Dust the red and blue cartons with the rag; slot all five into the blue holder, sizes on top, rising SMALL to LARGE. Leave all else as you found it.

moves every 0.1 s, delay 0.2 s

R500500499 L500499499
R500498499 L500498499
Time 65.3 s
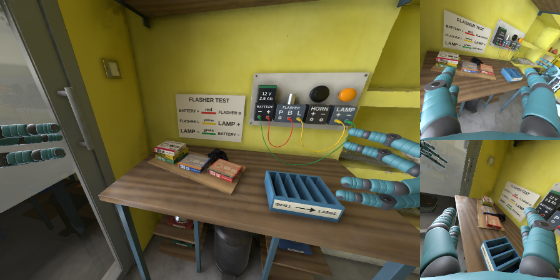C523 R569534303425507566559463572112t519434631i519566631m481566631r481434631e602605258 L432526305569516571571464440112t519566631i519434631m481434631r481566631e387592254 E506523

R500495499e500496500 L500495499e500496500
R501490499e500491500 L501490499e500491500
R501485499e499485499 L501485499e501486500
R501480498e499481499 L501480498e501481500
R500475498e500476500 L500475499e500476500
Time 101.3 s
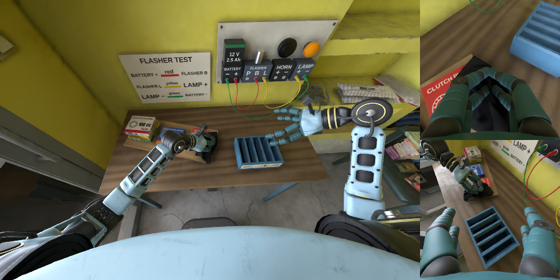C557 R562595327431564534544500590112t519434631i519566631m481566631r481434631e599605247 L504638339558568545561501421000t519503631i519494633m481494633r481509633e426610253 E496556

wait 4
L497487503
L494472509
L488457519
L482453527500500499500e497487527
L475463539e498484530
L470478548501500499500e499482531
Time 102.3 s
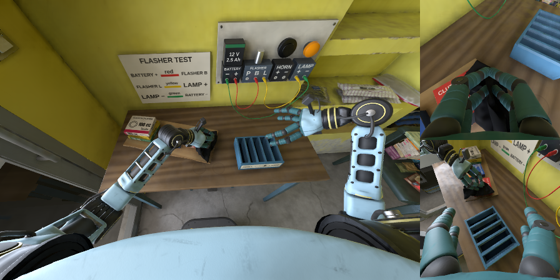C557 R562595327431564534544500590112t519434631i519566631m481566631r481434631e599605247 L500626345558568545561500421000t519503631i519494633m481494633r481509633e425607259 E496556

L466490555e500480531
L464496557501500499500e503479532
L463498557e506476533
L464501555501499499500e509474533
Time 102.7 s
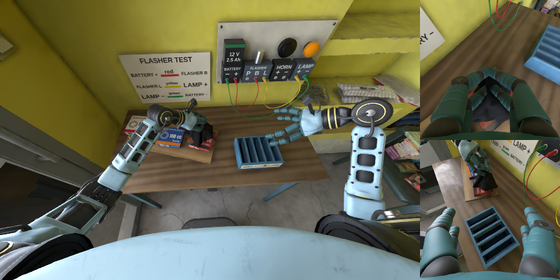C557 R562595327431564534544500590112t519434631i519566631m481566631r481434631e599605247 L491621360559567545561500421000t519503631i519494633m481494633r481509633e425601270 E496556

L469512548
L475524538
L484536523
L491541511
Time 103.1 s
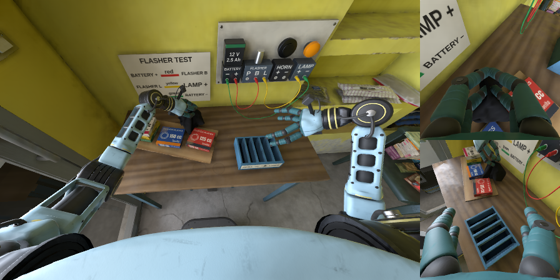C557 R562595327431564534544500590112t519434631i519566631m481566631r481434631e600605246 L479625380560566545561499421000t519503631i519494633m481494633r481509633e429592280 E496556

L496542503
L498538499
L499526498
hold
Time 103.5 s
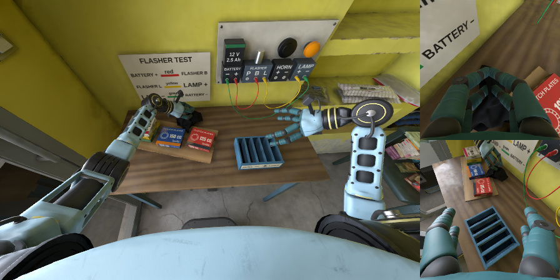C557 R562595327431564534544500590112t519434631i519566631m481566631r481434631e599605246 L477638384560566546561499421000t519503631i519494633m481494633r481509633e433591283 E496556

L499504498
hold
L499500499
hold
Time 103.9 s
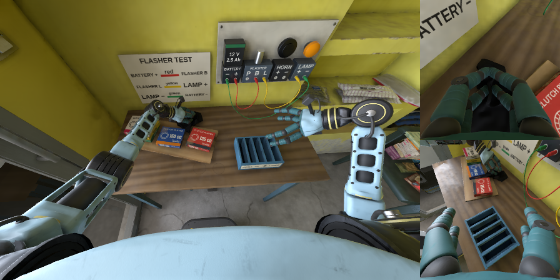C557 R562595327431564534544500590112t519434631i519566631m481566631r481434631e599605246 L477642383559566546562500421000t519503631i519494633m481494633r481509633e434591283 E496556

hold
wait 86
L497482496500498500500
L494464494499495500500e483508488
L491450489498490501500e477510485
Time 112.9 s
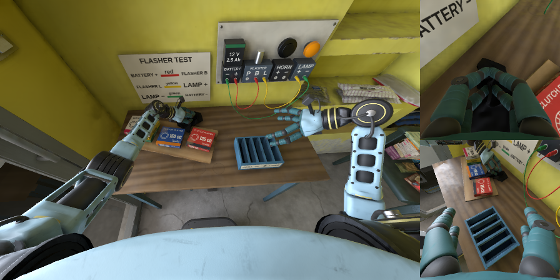C557 R562595327431564534544500590112t519434631i519566631m481566631r481434631e599605246 L476641383559566547562500422000t519503631i519494633m481494633r481509633e433591282 E496556

L488448486497486501500e476509485
L485458483496482502500e478508484
L482473481496480502500
L481487481495479502500
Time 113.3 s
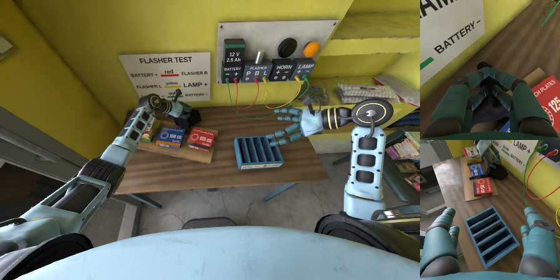C557 R562595327431564534544500590112t519434631i519566631m481566631r481434631e600605247 L473624380550569553573499432000t519503631i519494633m481494633r481509633e425595277 E496556

L481495481495478502500
L481499481495477502500
L481500480495477502500
L480500480495477502500
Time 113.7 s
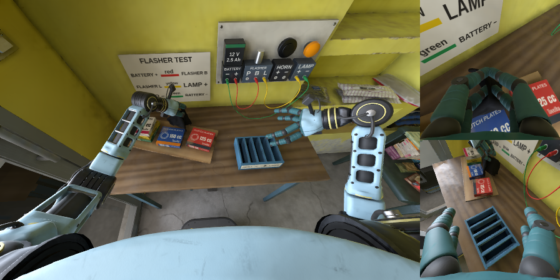C557 R562595327431564534544500590112t519434631i519566631m481566631r481434631e600605247 L466621373534573560588498453000t519503631i519494633m481494633r481509633e420598271 E496556

L480501480495477502500
L480500481495477502500e493501493
L480503481495477503500e488497496
L479512482495479503500e484493497
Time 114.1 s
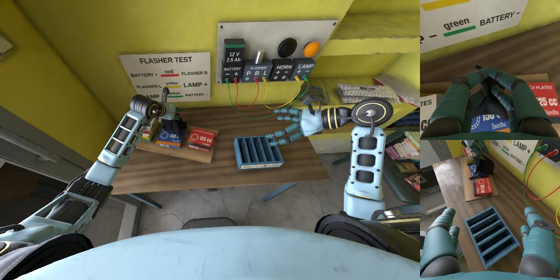C557 R562595327431564534544500590112t519434631i519566631m481566631r481434631e600605247 L459622367515577562598498479000t519503631i519494633m481494633r481509633e418601266 E496556

L479523484495481502500e482492497
L482535490496487501500e482491497
L485540495e487494496
L487535499e492498496
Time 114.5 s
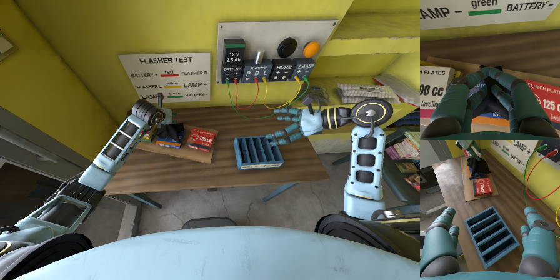C557 R562595327431564534544500590112t519434631i519566631m481566631r481434631e599605247 L452628362499580560600500501000t519503631i519494633m481494633r481509633e412598265 E496556

L487525499
L483513497
L480505497
L485502510
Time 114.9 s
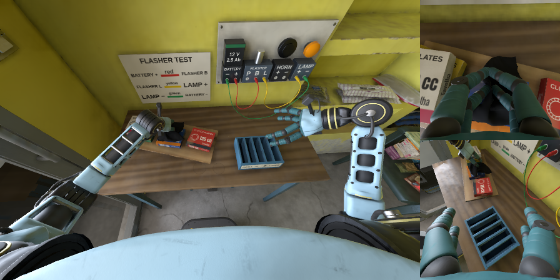C557 R562595327431564534544500590112t519434631i519566631m481566631r481434631e600605247 L447638361498581559600500503000t519503631i519494633m481495633r481509633e409598263 E496556

L496502524
L509502523
L517502509
L512502487
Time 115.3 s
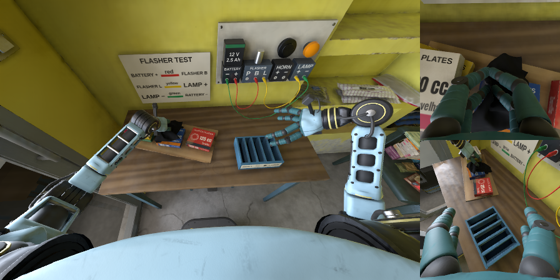C557 R562595328431564534544500590112t519434631i519566631m481566631r481434631e600605248 L445638367498581558600500503000t519503631i519494633m481494633r481509633e411596267 E496556

L501502474
L490502478
L485502493
L489502513
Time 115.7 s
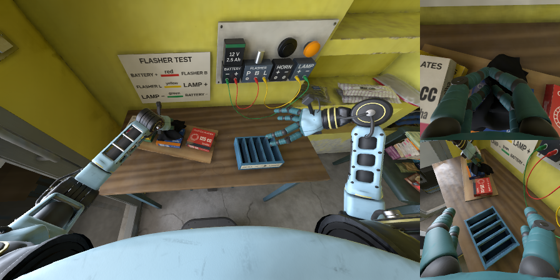C557 R562595327431564534544500590112t519434631i519566631m481566631r481434631e599605247 L447638362498581559600500503000t519503631i519494633m481495633r481509633e408597263 E496556

L497502524
L509502516
L519499500
L521484491501501500500
